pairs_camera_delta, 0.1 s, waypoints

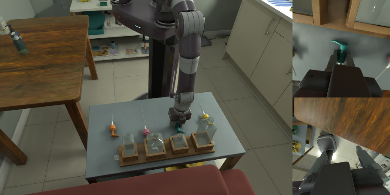R -509 -545 1106, 0 69 72, -68 -53 51, 94. L 154 136 946, -2 63 77, -99 10 -11, 27. Camera 789, 0 -69 -72

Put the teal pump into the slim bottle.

R: position x=+0 y=+0 z=+0 rotation rx=+0.0 ry=+0.3 rz=+0.2 | L: position x=-8 y=-18 z=-21 rotation rx=-0.2 ry=+0.0 rz=-0.2 grip=-10
